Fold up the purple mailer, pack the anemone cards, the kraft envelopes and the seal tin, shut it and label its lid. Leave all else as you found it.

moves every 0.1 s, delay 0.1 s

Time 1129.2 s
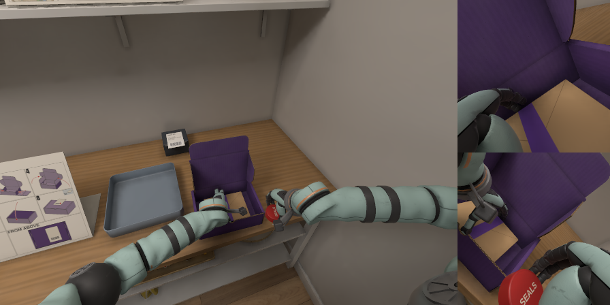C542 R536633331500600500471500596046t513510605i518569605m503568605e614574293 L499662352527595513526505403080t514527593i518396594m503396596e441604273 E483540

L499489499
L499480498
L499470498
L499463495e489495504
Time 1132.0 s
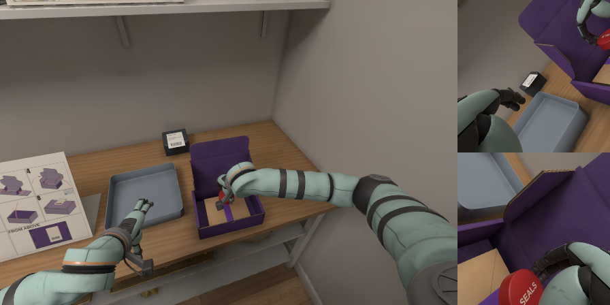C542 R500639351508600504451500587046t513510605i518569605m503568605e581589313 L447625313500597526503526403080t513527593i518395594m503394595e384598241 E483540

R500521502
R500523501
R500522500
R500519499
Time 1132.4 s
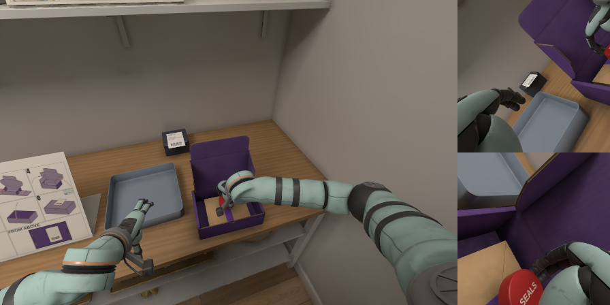C542 R499649352508600504451500587046t513510605i518569605m503568605e579593311 L447625313500597526503526403080t513527593i518395594m503394595e384598241 E483540

R500515498
R500510499
R500505499
hold
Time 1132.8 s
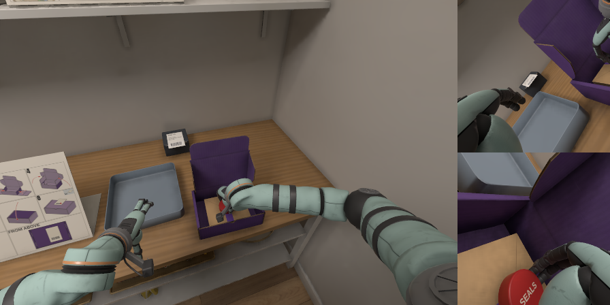C542 R499656352508600504451500587046t513510605i518569605m503568605e578597309 L447625313500597526503526403080t513527593i518395594m503394595e384598241 E483540

hold
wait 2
Rt501516498i499489498m501494499 Lt500497502i500502502m500503502
Rt500506500i500496500m500498500 Lt500492505i500508506m500508506
Rt500499500i500501500m500501500 Lt500488507i500512508m500512508
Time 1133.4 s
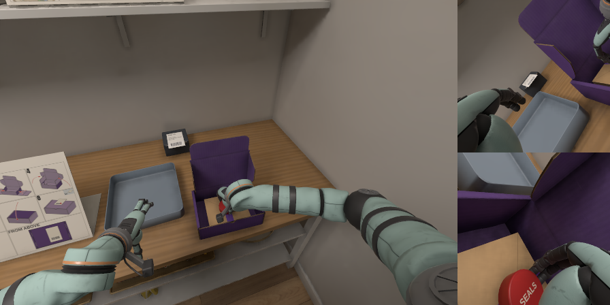C542 R499656352508600504451500587046t513509605i518569605m503568605e578597309 L447625313500597526503526403080t513526594i517396595m503396596e384598241 E483540

Rt500499500i500502500 Lt500490506i500513508m500512507
Rt500499500i500502500m500502500 Li500506504m500506503
Rt500498500i500502500m500503500 Lt500497502i500505503m500505503
Rt500495500i500505500m500506500 Lt500497502
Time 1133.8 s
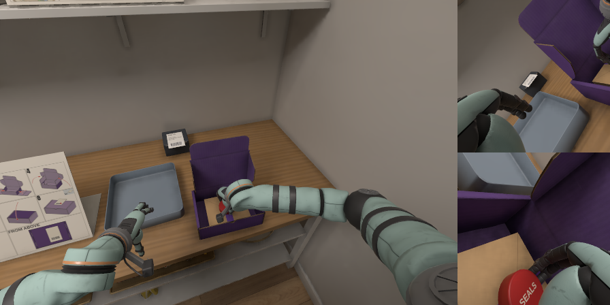C542 R499656352508600504451500587051t513507605i518571605m503570605e578597309 L447625313500597526503526403080t513514601i517407603m503407603e384598241 E483540

Rt500490500i500510500m500510500 Lt500499501i500505502m500501500
Rm500509500 Lt500487503i500513504m500508502
Rt500495500i500505500 Lt500498501i501500500m500501500
Li500497499
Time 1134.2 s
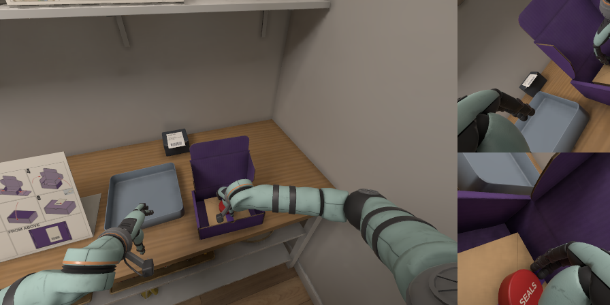C542 R499656352508600504451500587070t513498605i518580605m503580605e578597309 L447625313500597526503526403080t513507604i517417606m503413605e384598241 E483540

Lt500504499i500494498
hold
hold
R501497499
R501489499e501494504
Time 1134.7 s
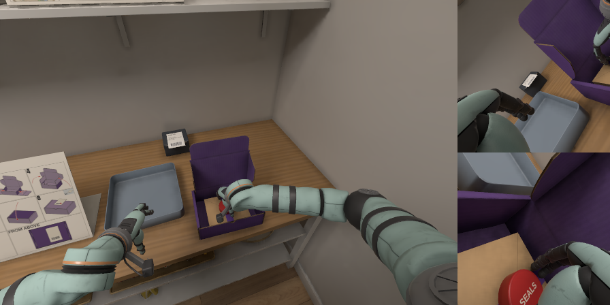C542 R499656352508600504451500587071t513497605i518581605m503581605e578597309 L447625313500597526503526403080t513511603i518413605m503411605e384598241 E483540

R501480499e503490506
R503470496e507487506
R508465490e513486504 L503498500501501500500
R520471479e524487497 L513494507507503499500
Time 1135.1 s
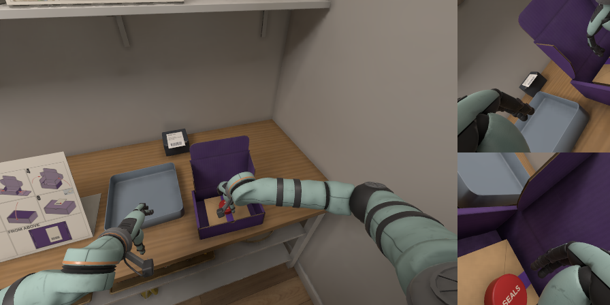C542 R500646351507600505451500587071t513497605i518581605m503581605e580593311 L447625313500597526503526403080t513511603i518413605m503411605e384598241 E483540

R533480471e536488489 L524490515513505498500
R542485471500498501500e543484483 L530487518516507497500
R546487476500495501500e547476479 L532487519517508497500
R547488489499490503500e549463477 L532487519517508497500
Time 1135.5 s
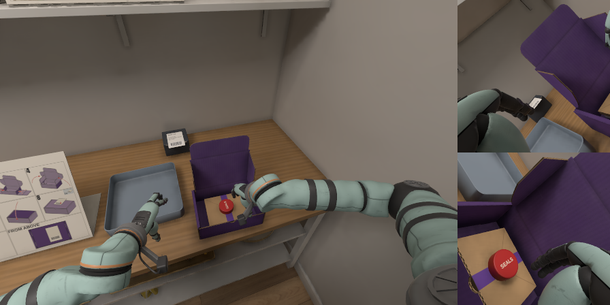C542 R515638340506600505449498586071t513497605i518581605m503581605e595587306 L458621320506590543497543410080t513511603i518412605m503411605e388601245 E483540

R547487503499486504500 L530487519517507496500
R547487510500484505500 L529488520516507496500
R545487513500482505500 L530488520517508497500e516504515
R537486519499482504500 L530488520517508497500e516503515
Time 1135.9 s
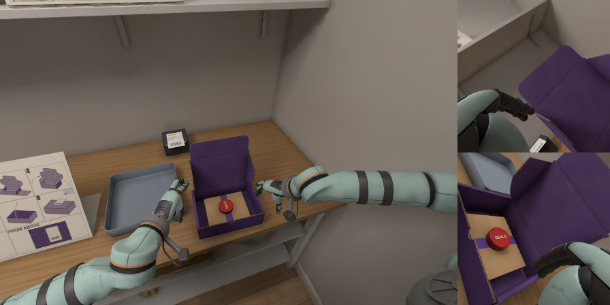C542 R535633341499600506432495573071t513497605i518581605m503581605e614568296 L471615330516577562490564424080t513511603i518412605m503411605e395604251 E483540

R529483527499483502500 L529488520517508496500e518505514
R518481537499483500500 L529487520517507496500e520505514
R507480544499483498500 L529488520517507496500
R497480546498483497500 L529488520517508496500
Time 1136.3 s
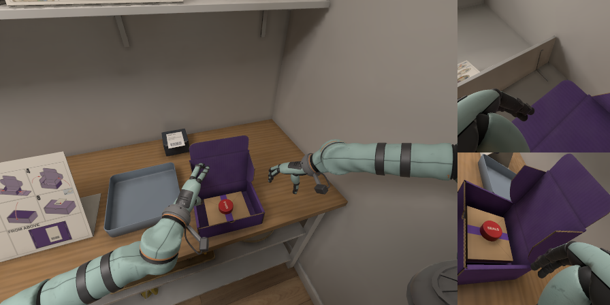C542 R546626355496600503415495553071t513497605i518581605m503581605e616553295 L485610340526558577486582444080t513511603i518412605m503411605e403606257 E483540

R490481545498484496500 L528487521516508496500
R480482543498486495500 L523484527514507497500e524495521
R472484540498489494500 L515483533512506498500e520488525
R465486537498492493500 L504484532507503498500e514486522
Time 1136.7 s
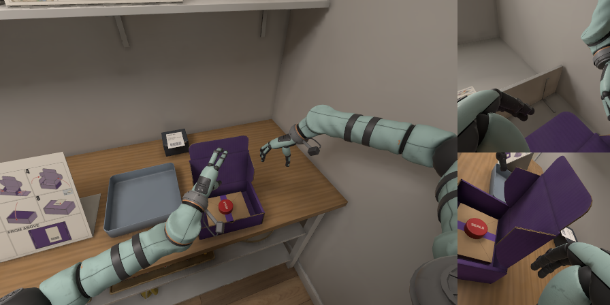C542 R540619374502600499405502532071t513497605i518581605m503581605e603559308 L497604351537538585485592465080t513511603i518412605m503411605e414607264 E483540

R462488534499494492500 L495486525502501499500
R466489527500495493500 L494490513
R473491520500497495500
R485494510501499497500
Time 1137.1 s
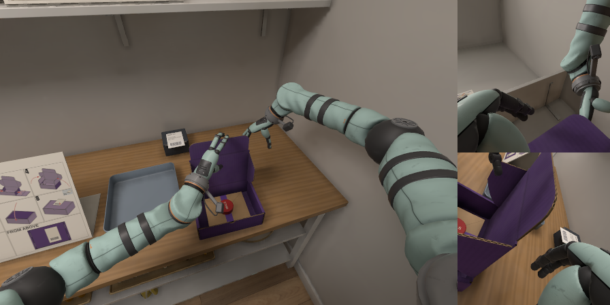C542 R526615388511599496403512522071t513497605i518581605m503581605e580560322 L497600360539535585486594468080t513511603i518412605m503411605e418602270 E483540

hold
hold
hold
hold
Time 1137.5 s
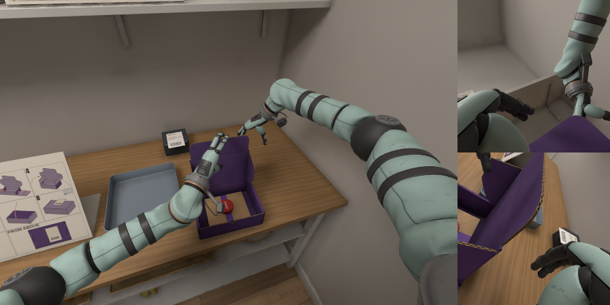C542 R524614391513599497403513522071t513497605i518581605m503581605e574560324 L497599360539535585486594468080t513511603i518412605m503411605e418602271 E483540

hold
R498498498 L498498499
R498498497
hold
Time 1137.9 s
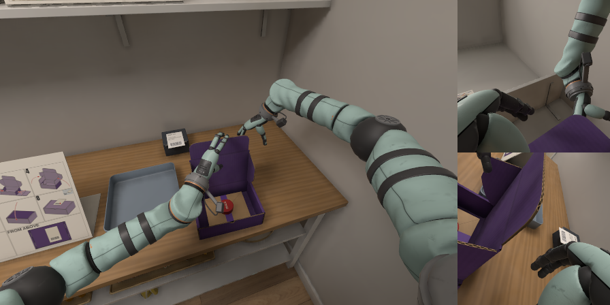C542 R524614390513599497403513522071t513497605i518581605m503581605e574560324 L497599360539535585486594468080t513511603i518412605m503411605e418602270 E483540

hold
hold
hold
hold
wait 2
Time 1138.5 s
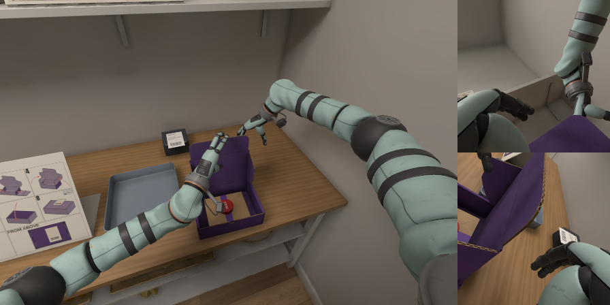C542 R524614390513599497403513522071t513497605i518581605m503581605e574560324 L497599360539535585486594468080t513511603i518412605m503411605e418602271 E483540

hold
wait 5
Ri500498500m500498500 L497499510
Rt500506500i500492500m500492500 L495500522
Rt500510500i500488500m500488500 L494504525
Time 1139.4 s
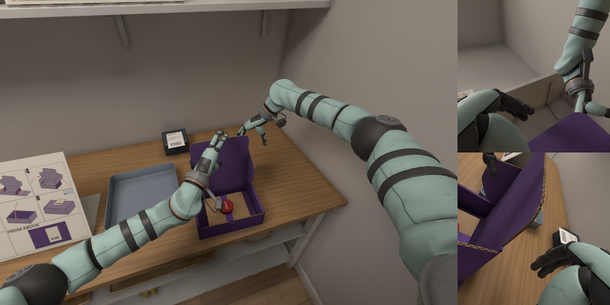C542 R524614390513599497403513522070t513498605i518580605m503580605e574560324 L496600364539534585486594469080t513511603i518412605m503411605e419601272 E483540

Rt500510500i500488500m500488500 L494509522
Rt500509499i500488500m500488500 L496512510
Rt500509500i500495500m500495500 L499512496
Rt500509500i500495500m500495500 L502508486
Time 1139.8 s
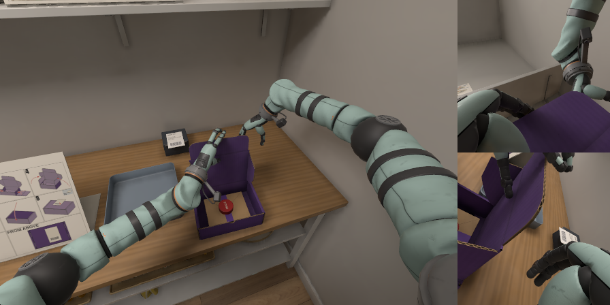C542 R524614390513599497403513522043t513510605i518565606m503565606e574560324 L494605371539535585486594468080t513511603i518412605m503411605e423598275 E483540

R498498497t500503499i500495499m500497499 L504503481
R489500494t501516497i499486497m500491498 L504503480
R478502491t500502500i500499500m500499500 L504505480e496507492
R467504489t501511498i500494499m500497499 L504506481i500503501
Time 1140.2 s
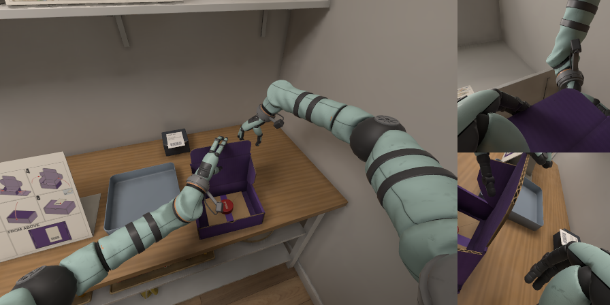C542 R521615389513599497403514522023t513521604i517555604m503559604e573560325 L496607364539534585486594469080t513511603i518408603m503411605e422603272 E483540

R461505486t499496501i500506501m500503501 L503508483i500505502
R460506485 L503510485
R461505486t499494501e480500504 L503512486i500508503
R463504487 L502514488i499512504
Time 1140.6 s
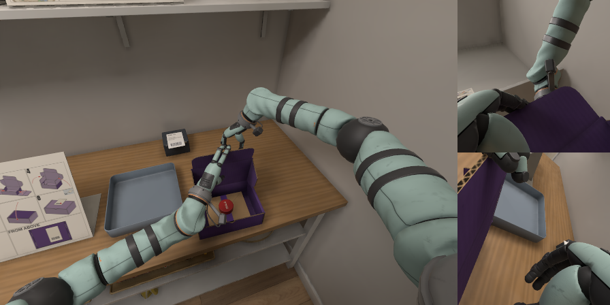C541 R504618384513599497403514522028t513520604i517560605m503561605e567561326 L498610357539534585486594469080t513511603i518403601m503411605e421606268 E483540

R468505488 L501515491i499515506
R474504487 L499515493497500501500i498519507
R480503486 L496517494494500503500i498522508
R490501486 L493517495492500504500i497526509
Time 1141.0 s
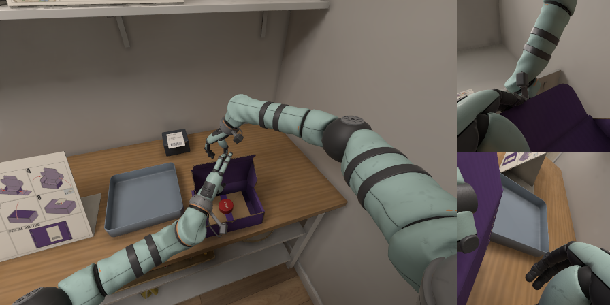C541 R491620379513599497403514522030t512518604i517561605m503561605e560561328 L499614353539536585485593468080t513511603i520400599m503410605e420609266 E483540

R498500487 L491513495491500504500i497522506
R501499491 L493513494492500503500i498514503
L495514493493500503500
L496516495493500503500i498508502e496498500
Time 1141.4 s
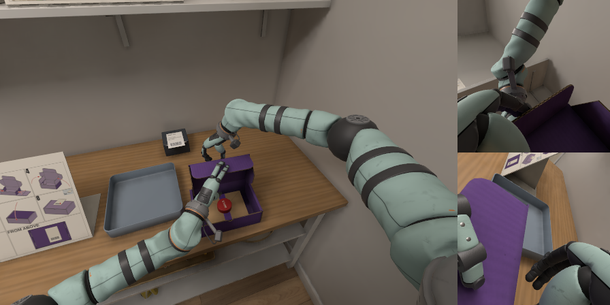C542 R490620374513599498403513522030t512518604i517561605m503561605e563561326 L496621350537547580480588457080t513510603i518417606m503410605e417610262 E483540

L497516498494500502500i498506501e498497502
L498510500i498505501
Li498504500
Li499503500
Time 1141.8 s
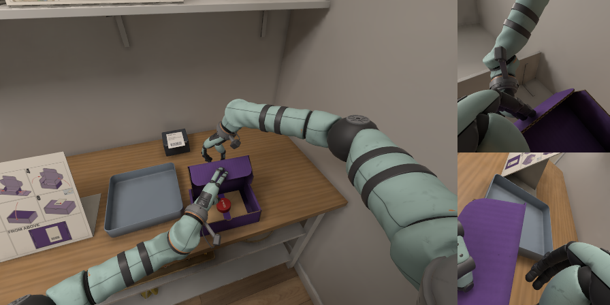C542 R490620374513599497403513522030t512518604i517561605m503561605e563561327 L496626350536552577478585453080t513511603i517417606m503410605e416609262 E483540

Li499502500m500501501
Li499502500
hold
R500498499 Li499504501m500503501
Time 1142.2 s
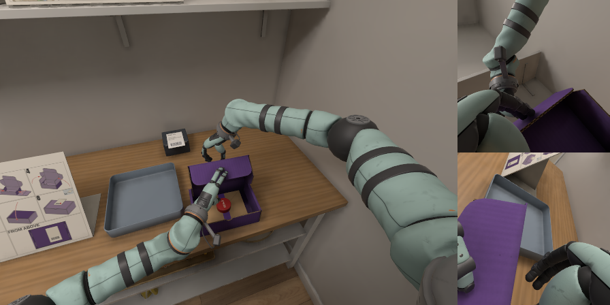C542 R490620374513599497403513522030t512518604i517561605m503561605e563561327 L496626350536552577478585452080t513511603i517416605m503408605e416609262 E483540

R501498499 Li500505501
Li500506501m500504501
Li500506501
Li500506501
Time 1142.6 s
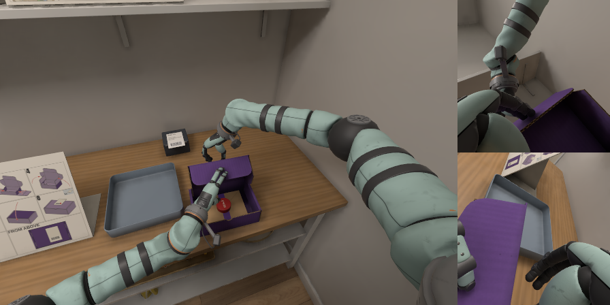C542 R491620374513599497403513522030t512518604i517561605m503561605e563561327 L496626350536552577478585452080t513511603i517417605m503409605e416609262 E483540

Li500507501
Li500507502m500504501
L499501499i500508502
Lm500504500
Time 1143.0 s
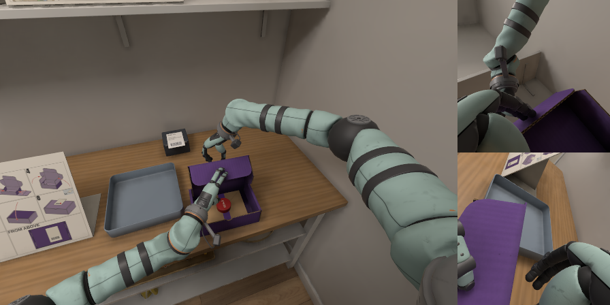C542 R491620374513599497403513522030t512518604i517561605m503561605e563561327 L496626350536552577478585452080t513511603i517418606m504410606e416609262 E483540

hold
hold
hold
hold
